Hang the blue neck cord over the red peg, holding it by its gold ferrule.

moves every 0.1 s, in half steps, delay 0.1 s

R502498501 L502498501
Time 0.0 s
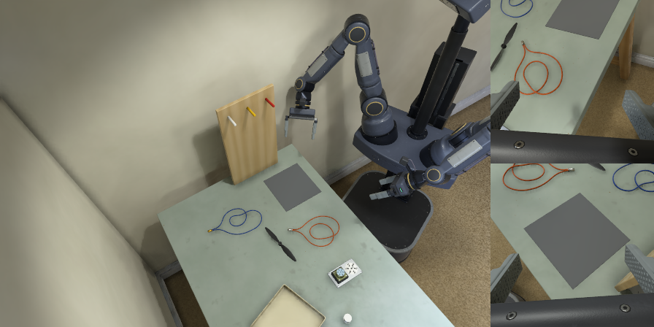C553 R527807512484568428401490512110e584706557 L595807439427565521554536576110e686708439

R502492501 L502494501
R502478501e502482501 L502480501e502482501
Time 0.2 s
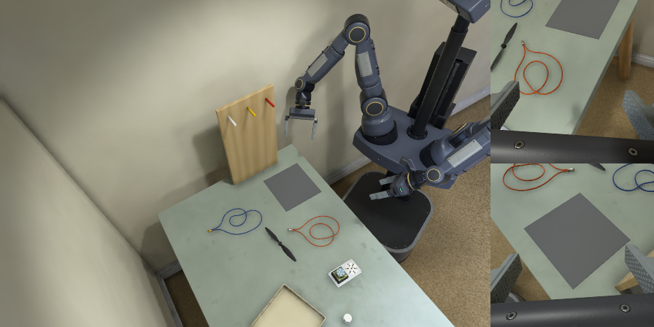C553 R527807512485568428401490512110e584706557 L595807439427565521554536576110e686708439

R502462501e500464500 L502462501e502464501
R501452503e500454500 L502450501e501454503
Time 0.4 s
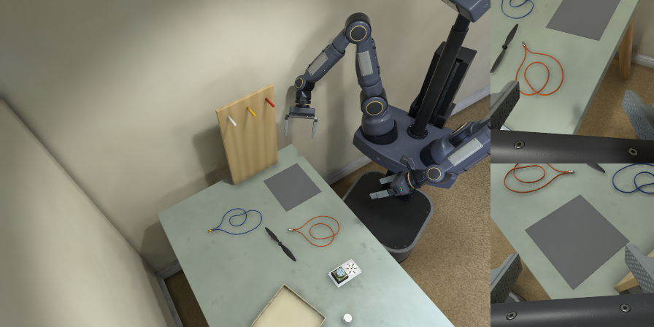C553 R527804512485568428401490512110e585705557 L595804439427565521554536576110e687707439

R502452501e503456499 L502452501e501454503
R502456501e498456499 L502456501e498456499
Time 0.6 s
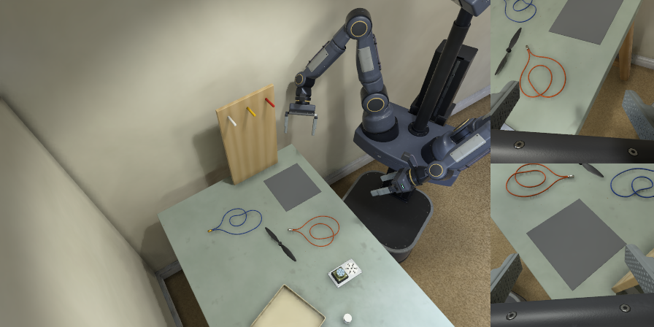C553 R527799512485568428401490512110e585700557 L594799439427565521554536576110e687702439

R504472501e491468501 L504472501e494468492
R504490501
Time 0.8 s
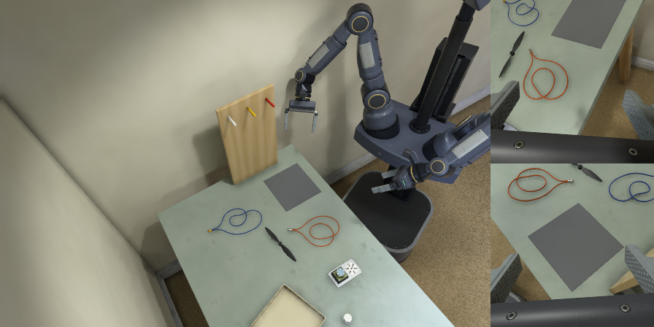C553 R527795512485568428401490512110e585693557 L595794439427565521554536576110e686696439

hold
L502500501
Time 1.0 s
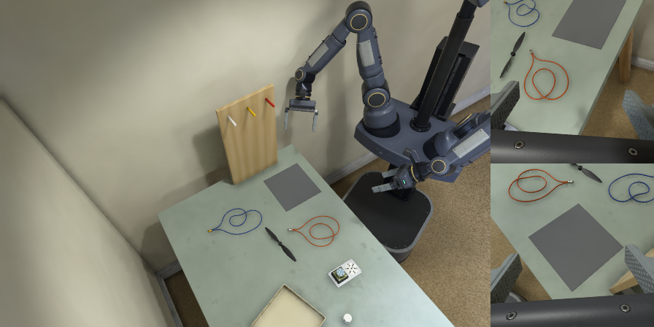C553 R527795512485568428401490512110e584693557 L595794439427565521554535576110e686696438

hold
hold
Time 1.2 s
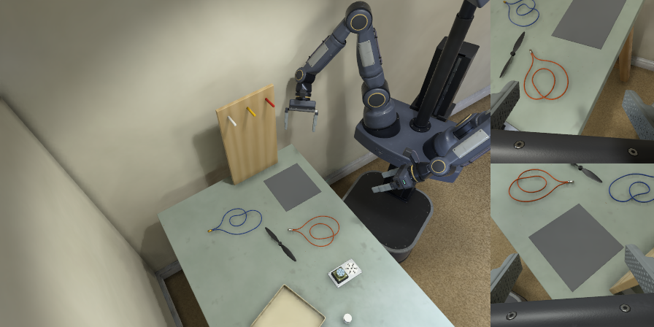C553 R527795512485568428401490512110e584693557 L595794439427565521554536576110e686696438

B501501499
B507505497
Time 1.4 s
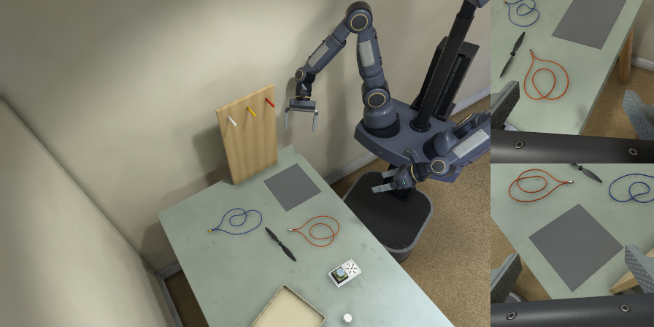C553 R527795512485568428401490512110e584693557 L595794439427565521554536576110e686696438

B515511494
B523517490
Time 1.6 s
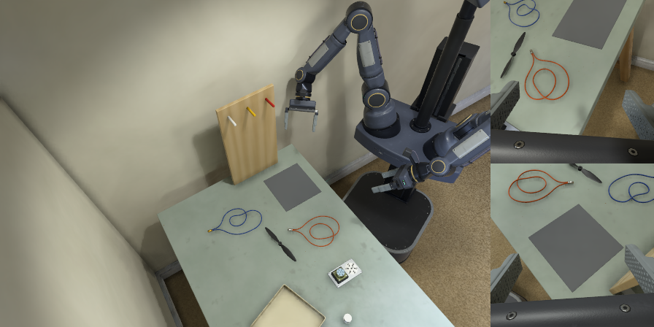C553 R527795512484568428401490512110e585693557 L594794438427565521554536576110e686696437

B531522486
B538527483
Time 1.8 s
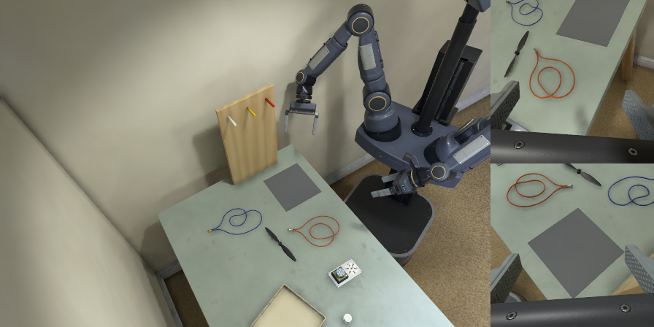C553 R526795507483568428402490514110e585693552 L593794432428565522556536575110e685696431

B544531481
B549535479
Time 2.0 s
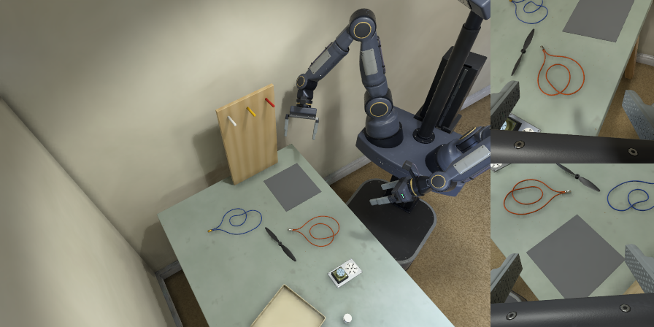C553 R525795498481568429402490517110e585693540 L589794421428565525558536573110e680696415

B554538477
B556540476
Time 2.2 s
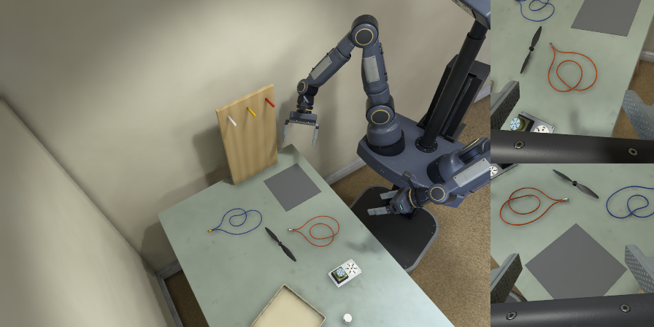C553 R524795491479568430402490520110e585693534 L586794413429565527560536572110e678696408

B557540475
B558541475
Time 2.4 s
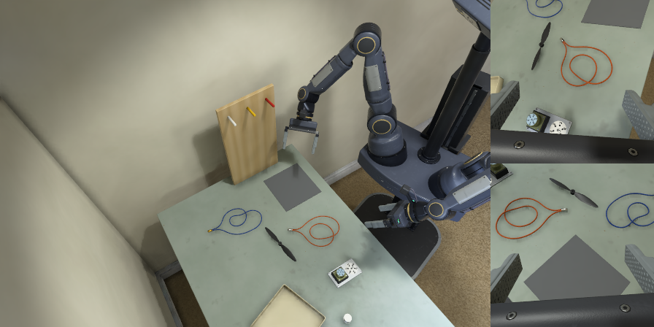C553 R522795481476568431403490523110e585693522 L581794401430565529562536570110e673696393

B558541475
B554538477
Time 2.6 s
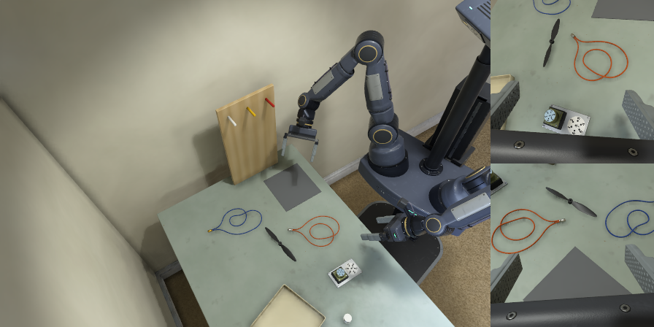C553 R520795471474568431404490527110e584693510 L576794389431565532565536567110e668696378

B551536478
B547533480
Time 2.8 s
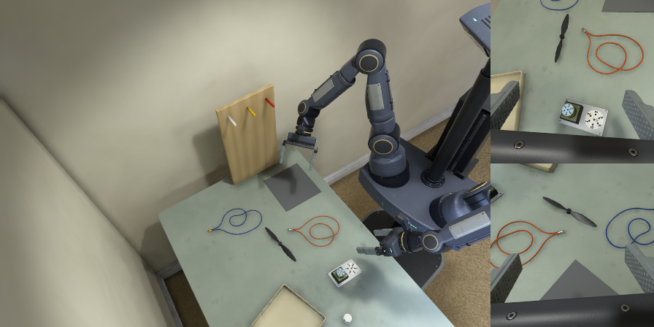C553 R518795462472568432405490530110e583693499 L571794378432565534567536565110e662696364

B539528483
B533524485
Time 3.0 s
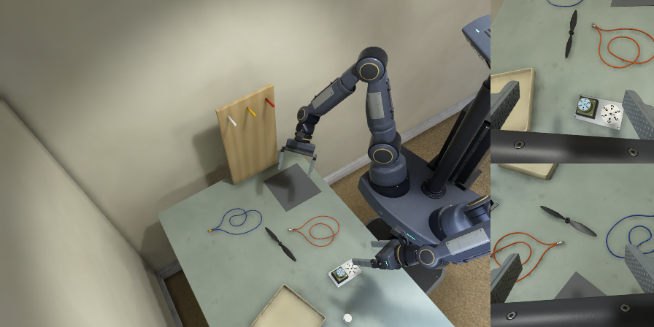C553 R515795454470568433406490533110e582693489 L566794369433565536569535563110e657696351

B526519488
B518513492
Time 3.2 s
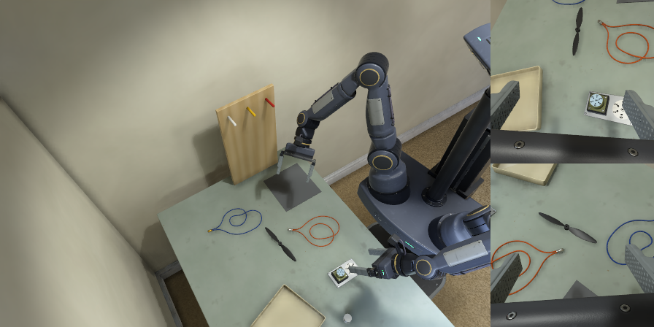C553 R514795448468568434407490535110e580693479 L562794361434565538570536561110e651696339

B509507496
hold
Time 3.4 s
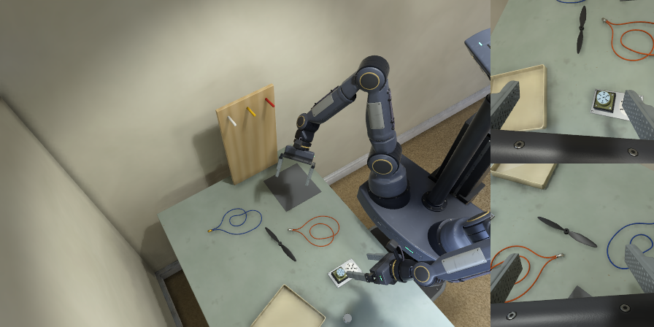C553 R513795446468568434407490536110e580693476 L561794359434565538571535561110e650696337

hold
hold
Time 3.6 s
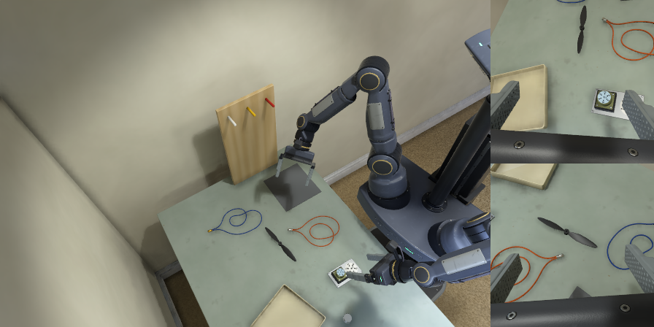C553 R513794447467568434407490536110e580693476 L561794360434565538571536561110e650696336

hold
hold
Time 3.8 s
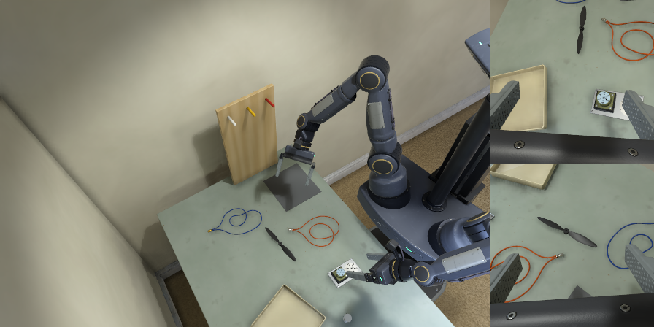C553 R513795447468568434407490536110e580693477 L561794360434565538571536561110e650696336

hold
hold
R482504496502508502495
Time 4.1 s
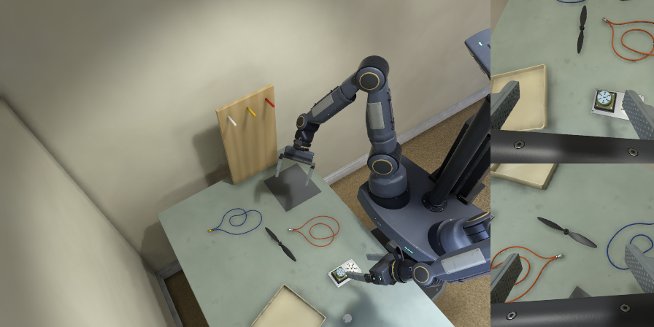C553 R513795447468568434407490536110e580693477 L561794359434565538571536561110e650696336

R457512490502516502486
R429522483502524502500
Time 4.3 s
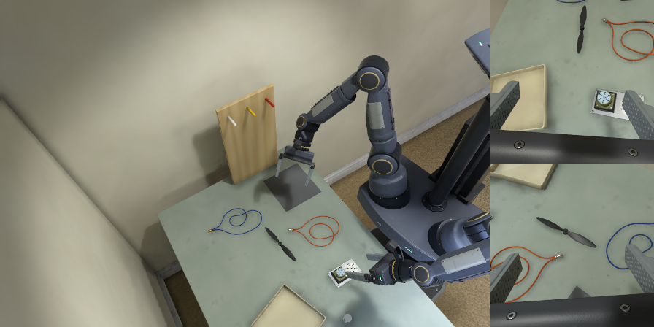C553 R510795446465568436409489539110e578694477 L561794359434565538571536561110e650696336

R415528482504528504477
R406534479504530504500
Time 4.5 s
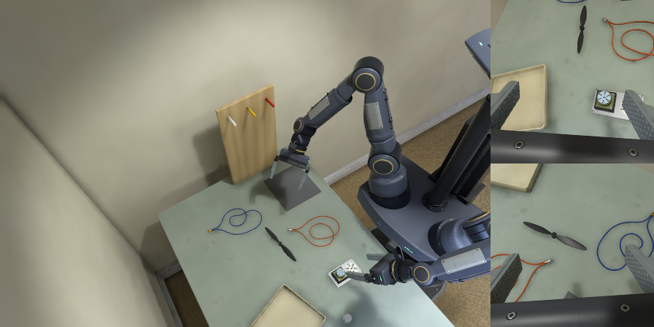C553 R502798444459568440412488547106e572696478 L561794359434565538571536561110e650696336

R402538478504532502478
R401542480502532500500
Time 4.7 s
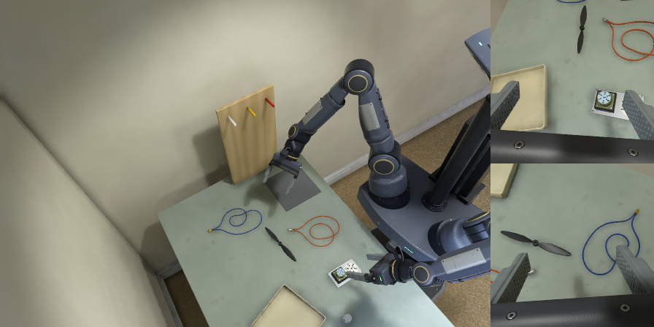C553 R492802442452569445418487556080e564700479 L561794359434565538571536561110e650696336

R402542478502530500491
R403544481502528498500
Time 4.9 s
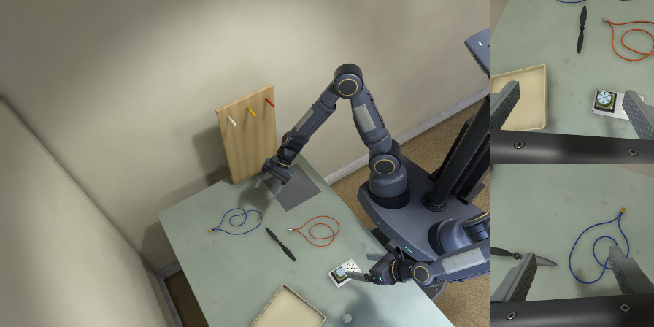C553 R484806440448569450423487562077e560702480 L561794359434565538571536561110e650696336

R404546479502528498490
R406548479500528496500
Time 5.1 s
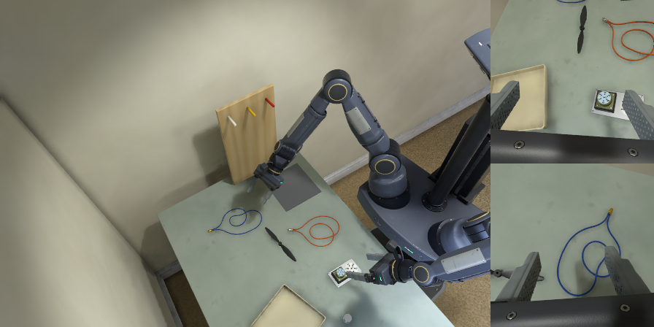C553 R471812438443570457431487571061e548710479 L561794360434565538571536561110e650696337

R405552481501528494490
R407550481501524494500e430570481
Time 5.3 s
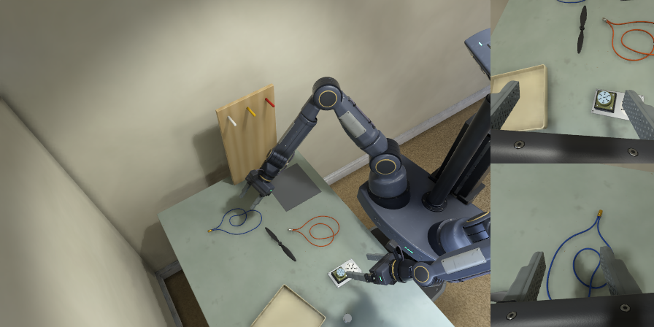C553 R464816436441571462436488576058e544713478 L561794360434565538571536561110e650696337

R407554481501524492489e434586502
R409556485501524490500e437602512
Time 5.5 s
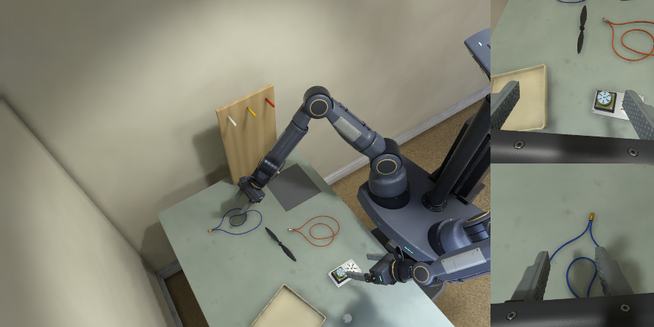C553 R452823433440573468444490582041e533725477 L561794359434565538571536561110e650696337

R411558483499524488500
R415562482499524486500
